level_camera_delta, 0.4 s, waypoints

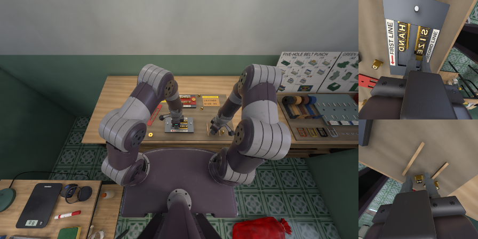R 236 745 310, 0 100 0, 70 0 71, 34. L -18 743 343, 0 100 -5, 0 -5 -100, 15. Base. Head 0 62. Camera 794, 0 88 47, 100 0 0

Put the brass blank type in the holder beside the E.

R500513500500500500500 L502505500504500500494 B500500500 E500499
